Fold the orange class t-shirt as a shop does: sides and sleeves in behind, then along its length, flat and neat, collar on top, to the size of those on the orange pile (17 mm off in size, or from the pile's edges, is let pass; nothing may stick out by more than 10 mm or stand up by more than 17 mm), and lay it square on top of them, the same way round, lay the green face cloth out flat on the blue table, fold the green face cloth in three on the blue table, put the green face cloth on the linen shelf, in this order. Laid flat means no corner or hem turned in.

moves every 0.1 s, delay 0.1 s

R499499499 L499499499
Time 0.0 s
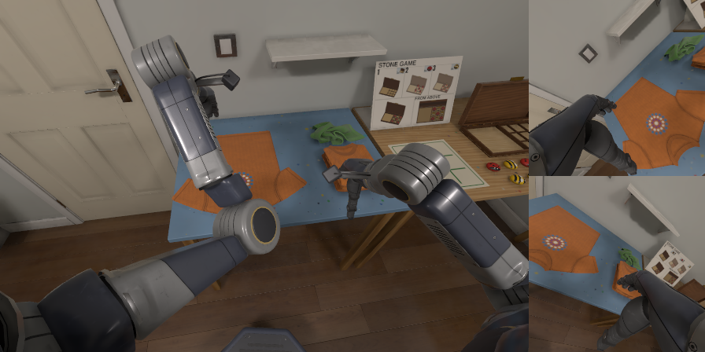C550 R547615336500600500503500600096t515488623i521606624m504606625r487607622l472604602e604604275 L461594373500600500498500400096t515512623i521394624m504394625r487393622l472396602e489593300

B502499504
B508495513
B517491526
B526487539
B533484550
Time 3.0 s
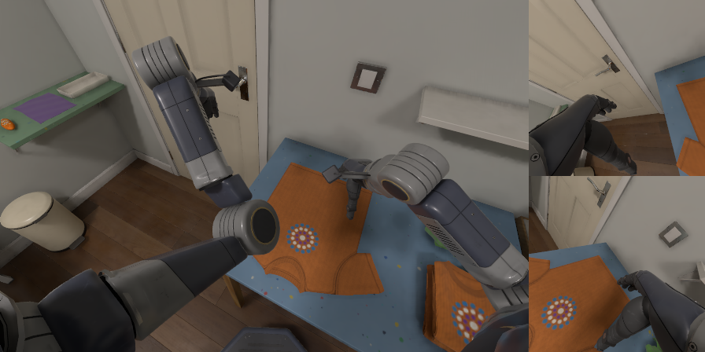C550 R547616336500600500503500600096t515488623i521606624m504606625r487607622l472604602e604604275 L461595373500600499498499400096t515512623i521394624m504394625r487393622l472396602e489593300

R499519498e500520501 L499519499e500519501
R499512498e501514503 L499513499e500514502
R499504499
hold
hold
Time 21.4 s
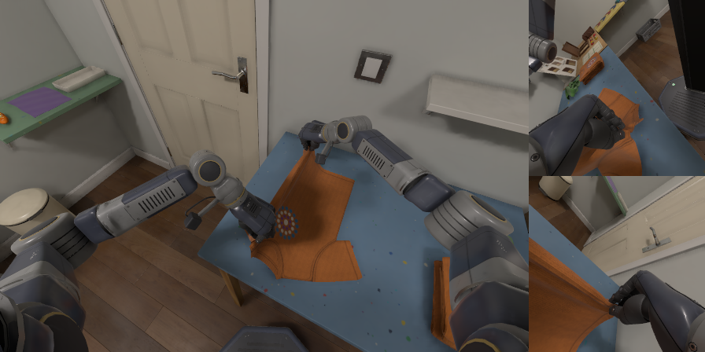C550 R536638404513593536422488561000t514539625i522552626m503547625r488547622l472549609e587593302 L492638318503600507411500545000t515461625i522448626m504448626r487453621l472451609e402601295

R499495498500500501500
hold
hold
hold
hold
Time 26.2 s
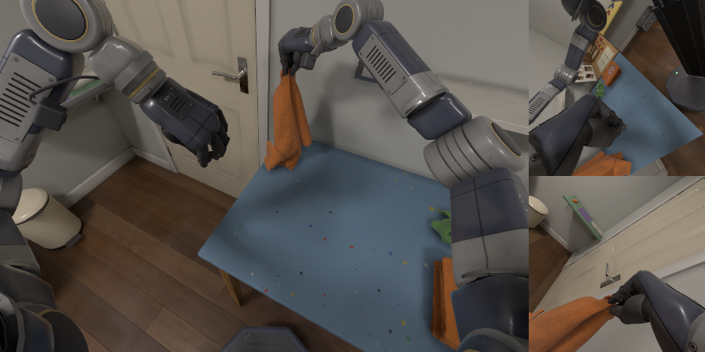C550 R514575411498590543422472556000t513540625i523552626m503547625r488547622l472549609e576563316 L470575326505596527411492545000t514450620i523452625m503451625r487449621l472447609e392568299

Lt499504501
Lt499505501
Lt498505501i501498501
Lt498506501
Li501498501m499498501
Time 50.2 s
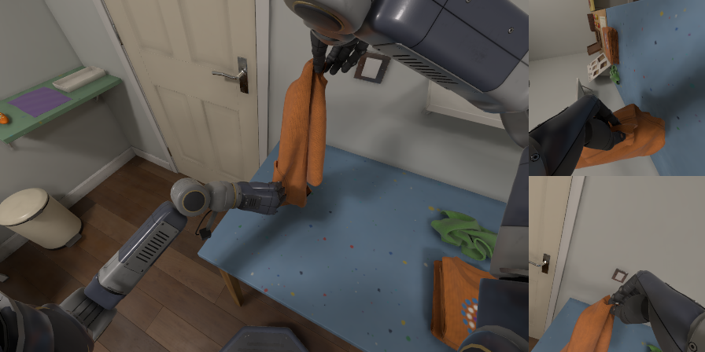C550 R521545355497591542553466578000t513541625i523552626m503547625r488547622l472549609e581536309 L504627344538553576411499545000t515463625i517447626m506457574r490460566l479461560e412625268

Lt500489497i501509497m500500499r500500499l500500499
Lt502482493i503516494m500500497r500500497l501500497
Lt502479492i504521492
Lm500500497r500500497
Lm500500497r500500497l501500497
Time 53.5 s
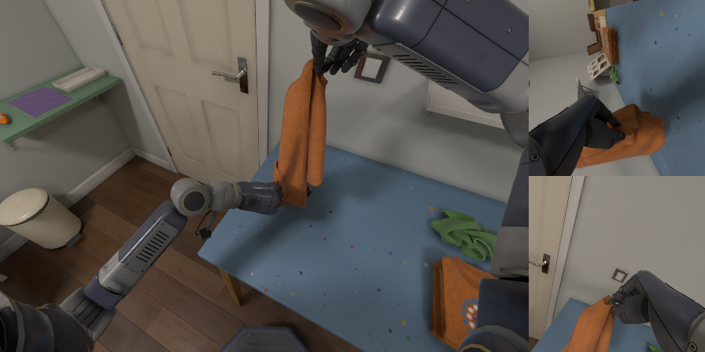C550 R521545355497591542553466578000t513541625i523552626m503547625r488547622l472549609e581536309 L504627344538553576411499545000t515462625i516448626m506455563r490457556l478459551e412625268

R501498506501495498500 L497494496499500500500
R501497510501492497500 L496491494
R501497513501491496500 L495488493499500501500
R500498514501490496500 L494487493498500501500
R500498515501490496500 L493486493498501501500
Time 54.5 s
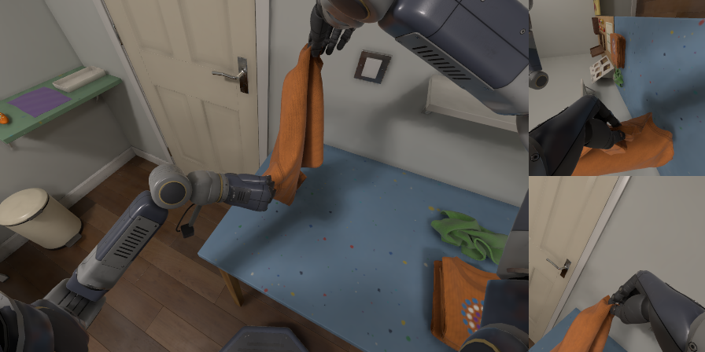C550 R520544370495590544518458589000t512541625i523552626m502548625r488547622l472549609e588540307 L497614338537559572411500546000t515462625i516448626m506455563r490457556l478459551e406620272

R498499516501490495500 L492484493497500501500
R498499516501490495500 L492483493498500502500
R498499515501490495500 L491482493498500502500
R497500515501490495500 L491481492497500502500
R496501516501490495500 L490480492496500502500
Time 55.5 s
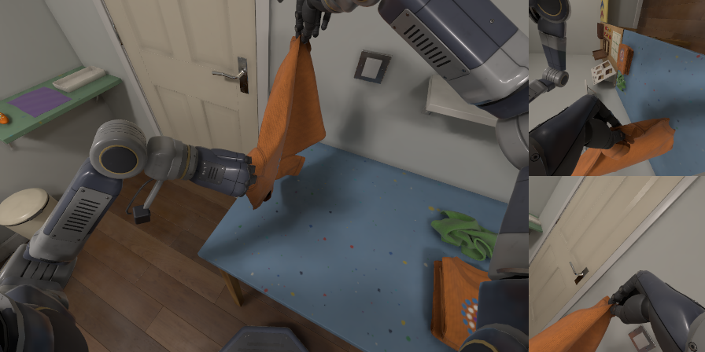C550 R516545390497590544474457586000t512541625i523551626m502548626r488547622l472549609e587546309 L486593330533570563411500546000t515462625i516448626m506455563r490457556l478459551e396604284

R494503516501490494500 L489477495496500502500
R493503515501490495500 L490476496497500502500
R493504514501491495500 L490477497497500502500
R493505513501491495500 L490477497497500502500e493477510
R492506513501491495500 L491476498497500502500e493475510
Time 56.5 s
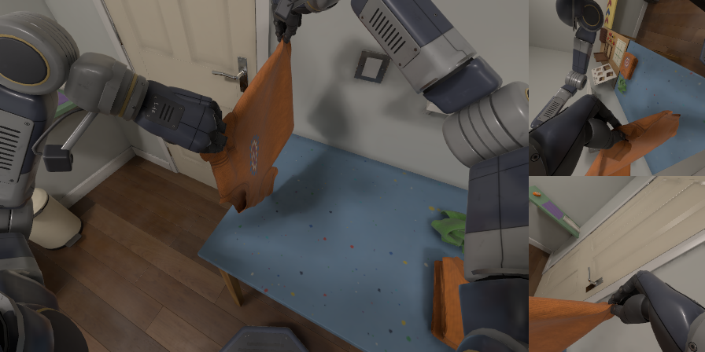C550 R507553406499589545438464570000t512542624i523551626m502548626r488547622l472549609e574550315 L474567328526580555411498545000t515462625i516448626m506455563r490457556l478459551e390578295

R491509509501493496500 L493476500498499503500e499475506
R493507506501494497500 L495481500e500480504
R495506504500496498500 L497486500499500502500e500486503
R498503502500498499500 L499492499
Li504520492
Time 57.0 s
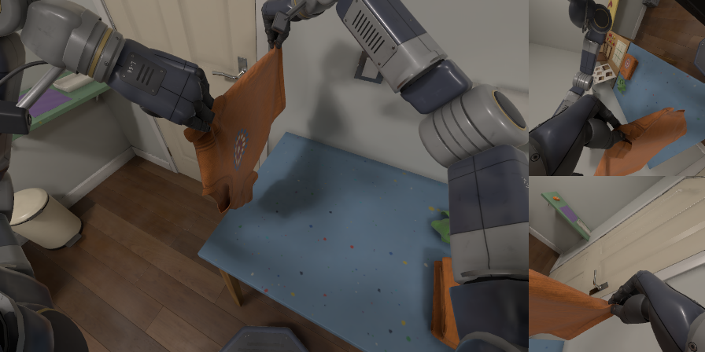C550 R503557410500589545430468563000t512542624i523551626m502548626r488547622l472549609e568552317 L471558329522582553411495544000t515462625i516448626m506455563r490457556l478459551e390569298

hold
hold
hold
hold
R502499498
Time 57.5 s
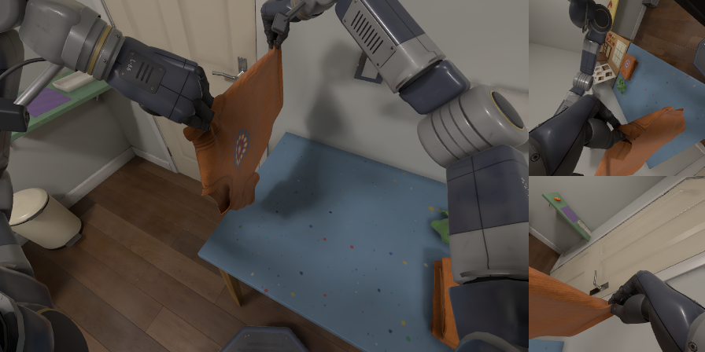C550 R503557410500589545430467563000t512542624i523551626m502548626r488547622l472549609e568552317 L472558329522582553411495544000t515462626i516448626m506455563r490457556l478459551e390569298

hold
hold
hold
hold
hold
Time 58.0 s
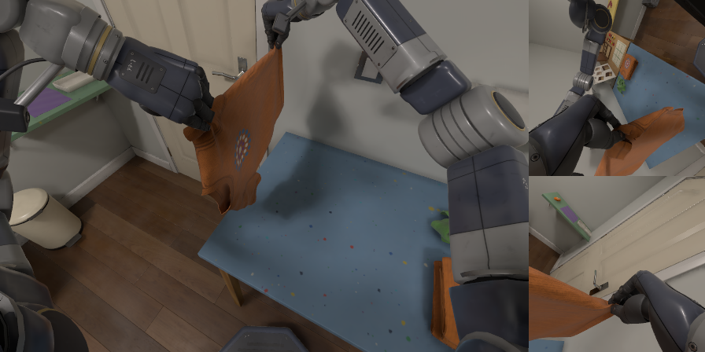C550 R504557410500589545430467563000t512542624i523551626m502548626r488547622l472549609e569552317 L472558329522582553411495544000t515462626i516448626m506455563r490457556l478459551e390569298

R501499499
hold
hold
hold
hold
hold
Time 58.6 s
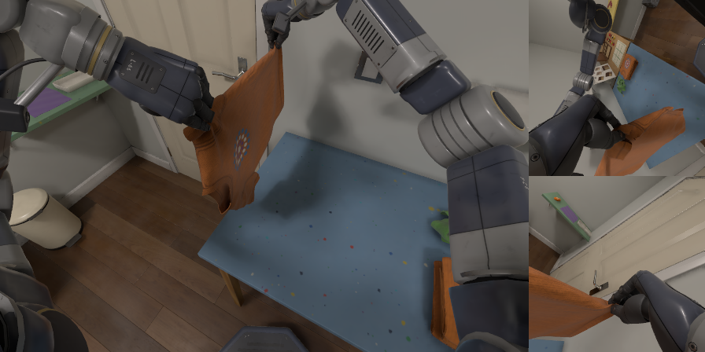C550 R504557410500589545430467563000t512542624i523551626m502548626r488547622l472549609e569552317 L472558329522582553411495544000t515462626i516448626m506455563r490457556l478459551e390569298

hold
hold
hold
R505504496500499498500 L505504496
R510510494499498496500 L510509493500499501500
R516515491498498496500e514505496 L516514490499499502500
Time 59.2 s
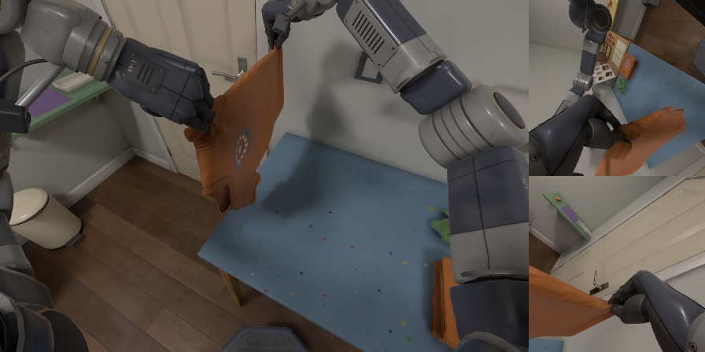C550 R505559409501589545428469563000t512542624i523551626m502548626r488547622l472549609e571553317 L473560328522582553410495544000t515462626i516448626m506455563r490457556l478459551e391569298

R520517489499499497500 L520516488498499503500
R523518488500499498500 L523516487498499503500
R523517487 L524516487498500503500
R523515487 L524516487497500503500e511493510
R523515488 L524515487497499503500
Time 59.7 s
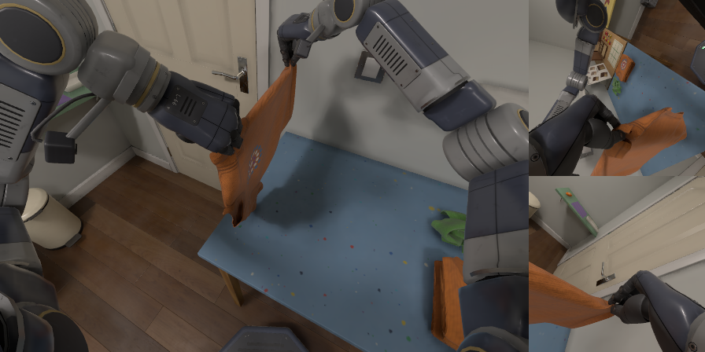C550 R516568404504590544426473562000t512542624i523551626m502548626r488547622l472549609e583559312 L484569322516585550410492543000t515462626i516448626m506455563r490457556l478459551e395568303

R522516488 L523515487497499503500
R521517488 L522516487497500503500
R521517488 L522517488497500503500
R521518488e518511487 L522518488498499503500
R520518488e517512486 L521518488498499502500
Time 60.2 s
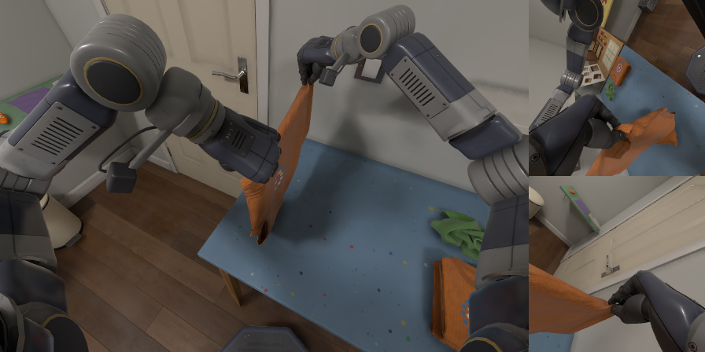C550 R528578398504590544426473562000t512542624i523551626m502548626r488547622l472549609e595567305 L496578316510589545410489543000t515462626i516448626m506455563r490457556l478459551e403565310

R520519488 L520518488498500502500
R519519489 L520519488497500502500
R519520489 L520520489497500502500e516499509
R519520489 L520520489498500502500e518500509
R519520489 L519520489498499502500e520503509
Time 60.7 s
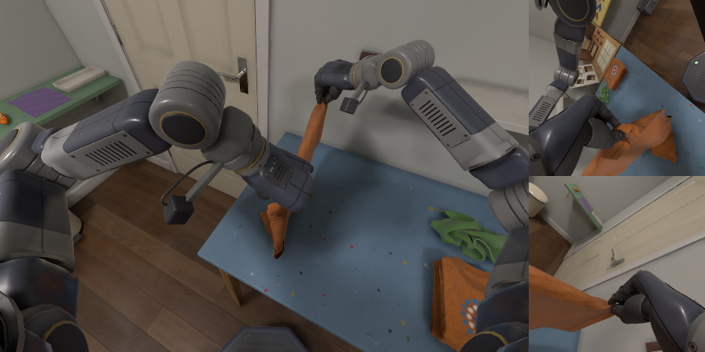C550 R539589392504590544426473562000t512542624i523551626m502548626r488547622l472549609e603577296 L508590311506591540411487543000t515462626i516448626m506455563r490457556l478459551e413565315

R518520489 L519520489498499502500e521503508
R518520489 L519519489498500502500
R518520490 L519520489497500502500
R517522490 L518522489497500502500
R517521490 L518521490498500502500
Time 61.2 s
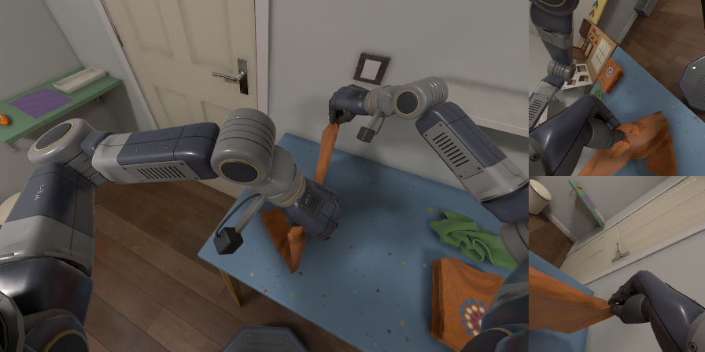C550 R549602387504590544426473562000t512542624i523551626m502548626r488547622l472549609e607586287 L518602305501593536411485542000t515462626i516448626m506455563r490457556l478459551e425568320

R517521489 L518521490498499502500
R517521489e506513484 L518521490497499502500e521505504
R517521490 L517521490497500502500
R517521490 L517521490498500501500
R516521490 L517521490497500501500
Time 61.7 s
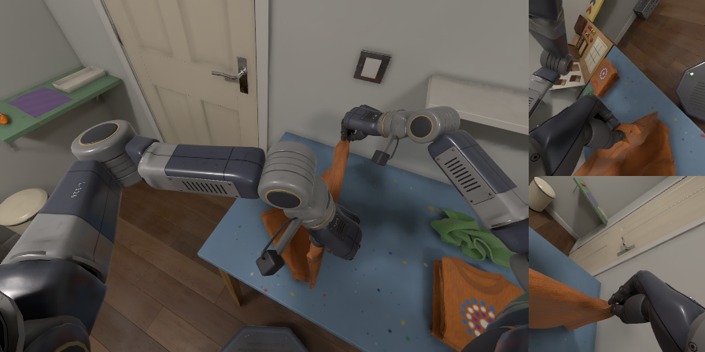C550 R559612382504590544426473562000t512542624i523551626m502548626r488547622l472549609e610594277 L529613300496595531411483543000t515462626i516448626m506455563r490457556l478459551e437571322

R516522490 L516522490497500501500
R516522490 L517521490497499501500
R516522490 L517522490497499502500
R516522491e499510486 L516522491497500501500
R515521491e499508488 L515521491497500501500
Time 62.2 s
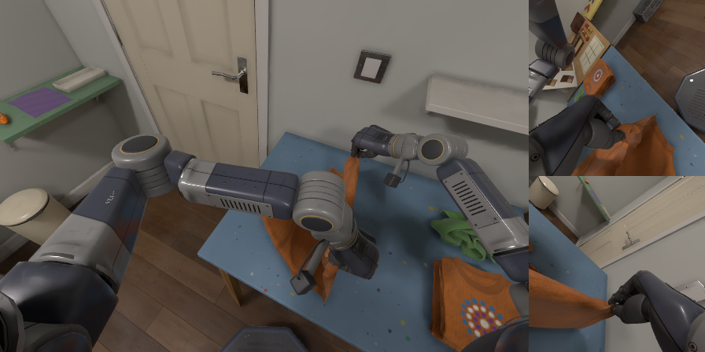C550 R568625377503590544426473561000t512542624i523551626m502548626r488547622l472549609e610601267 L538626295493597525411482543000t515462626i516448626m506455563r490457556l478459551e448578321

R513519492 L513519492497500501500
R510515493 L511515494498500501500
R507510495 L508510495e510503498
R503505497 L503505497e503500500
hold
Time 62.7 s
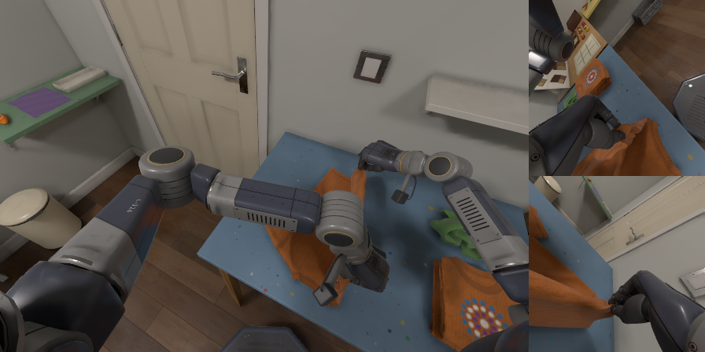C550 R575634374504590544426473562000t512542624i523551626m502548626r488547622l472549609e608605262 L545635292491597521412482544000t515462626i516448626m506455563r490457556l478459551e454581320

L499499499
R499498499
L499499499
hold
R498499499 L498499499499500500500
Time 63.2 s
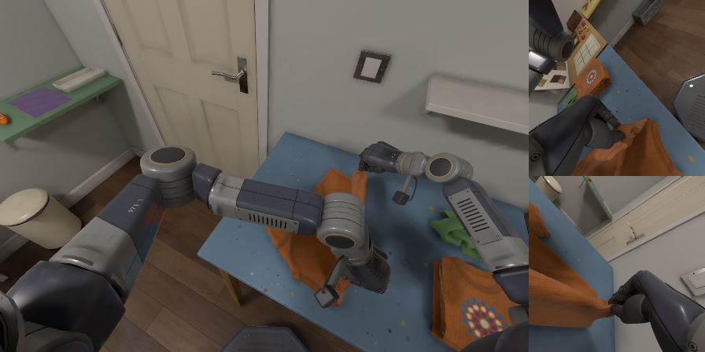C550 R575634374504590544426473562000t512542624i523551626m502548626r488547622l472549609e608605262 L545635292491597521412482544000t515462626i516448626m506455563r490457556l478459551e455581320

hold
hold
hold
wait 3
R502501498 L498500500
R507504496 L496500502500502500500
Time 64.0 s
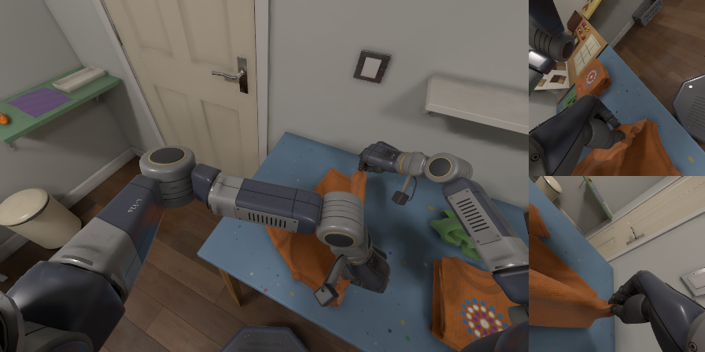C550 R575634374504590544426473562000t512542624i523551626m502548626r488547622l472549609e608605262 L545635292491598520412483544000t515462626i516448626m506455563r490457556l478459551e454581320

R511507493 L495500503500503500500
R513509491499500500500 L495501504500503501500
R514510491 L495502504500503501500
R515510492 L495502505500503501500
R515510492 L495502505500503500500
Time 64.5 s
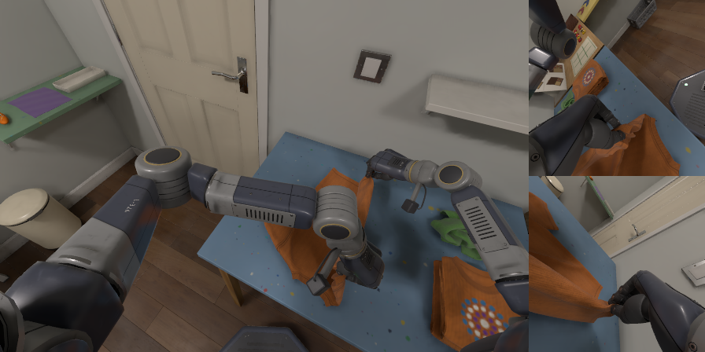C550 R583640370504590543426473562000t512542624i523551626m502548626r488547622l472549609e607608258 L542636295491597521415482549000t515462626i516448626m506455563r490457556l478459551e452582320

R514510492e499503492 L495503505500503500500
R514510492500501500500e499502493 L495503505500503501500
R514510492e498503494 L494504505
R515511491500500500500e498504495 L494504505500502500500
R514511492e498504496 L495505505
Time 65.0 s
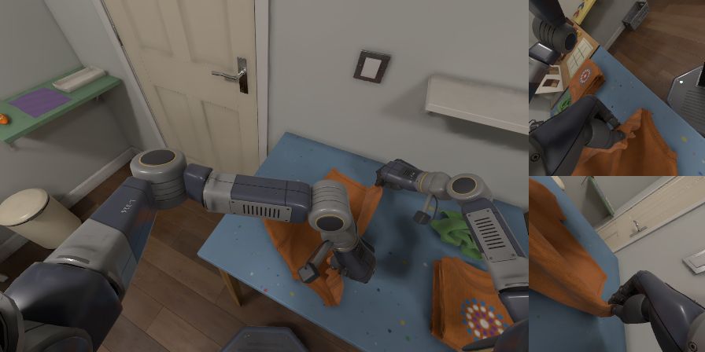C550 R591646366504590543427473562000t512542624i523551626m502548626r488547622l472549609e606610253 L540638298491597521417481553000t515462626i516448626m506455563r490457556l478459551e449583320

R514511492e497503497 L496505505500502500500
R513511492e497503497 L496507504500502501500
R514512492 L498509502500502501500
R513512492 L500510501500502500500
R512511492 L502512500500502500500
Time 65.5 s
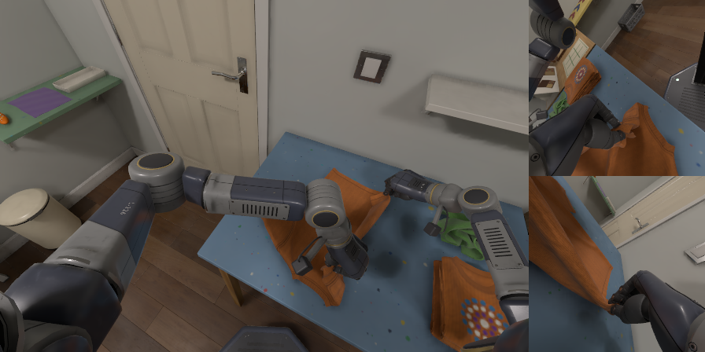C550 R599653362503590543427473562000t512542624i523551626m502548626r488547622l472549609e605613251 L539643301491597521419481556000t515462626i516448626m506455563r490457556l478459551e448585319

R511510493 L503514500500502500500
R508508495 L503513498
R506506496 L502510498500501500500
hold
R500500498 L500501499
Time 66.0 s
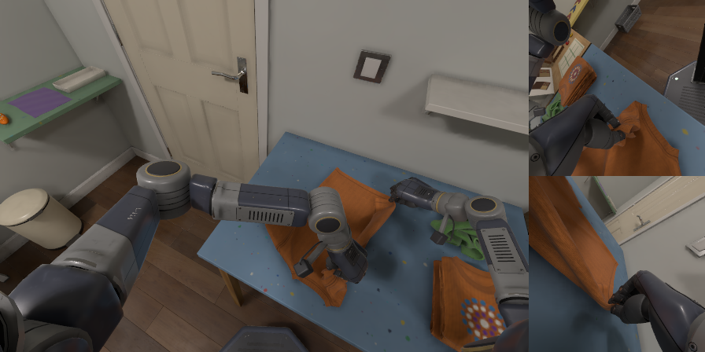C550 R604657360504590543427473562000t512542624i523551626m502548626r488547622l472549609e603614250 L541649301491597521421480558000t515462626i516448626m506455563r490457556l478459551e450588318

Le501497501
L499499499
hold
hold
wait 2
L499502499
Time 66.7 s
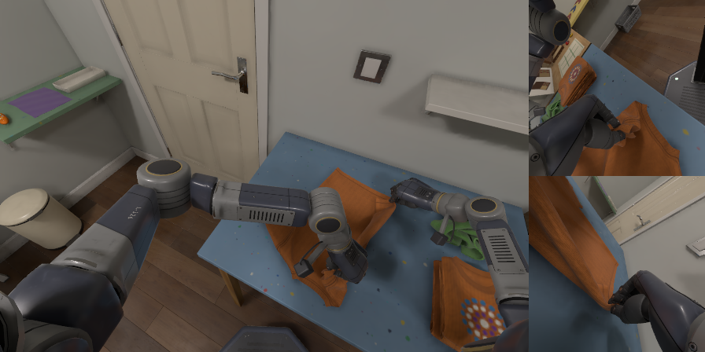C550 R604657360504590543427473562000t512542624i523551626m502548626r488547622l472549609e603614250 L541649301491597521421481558000t515462626i516448626m506455563r490457556l478459551e450587318

R500500499 L499505499500501501500
R500501499 L500508499
R500502500 L500509499500501501500
R501502500 L499510499501501501500
R501502499 L499510499501501501500
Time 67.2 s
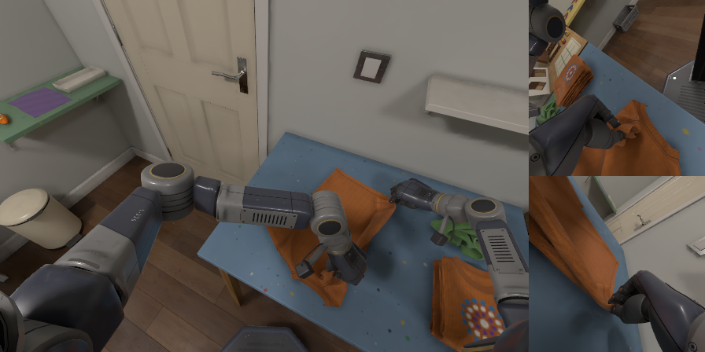C550 R604659360504590543427473562000t512542624i523551626m502548626r488547622l472549609e603614250 L541653301490597521422479559000t515462626i516448626m506455563r490457556l478459551e452589317

R500502499 L500510499500501501500
R500502499 L500509499500501501500
R500501499 L500506499500501501500
R500500499 L500504500
hold
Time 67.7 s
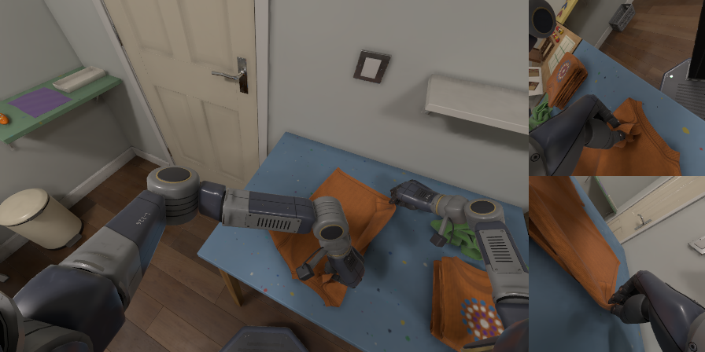C550 R605660360504590543427473562000t512542624i523551626m502548626r488547622l472549609e603614251 L541658301488597521424477561000t515462626i516448626m506455563r490457556l478459551e454591316

L499500499501500500500
hold
hold
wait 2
Rt506529486i497484493m502495496r499505500l499504501 Lt502484494i503513495m500500502r500501501l500500501
Rt504505496i498502499m501509500r499515501l498514501 Lt501500498i500497499m500501506r500502503l501501503
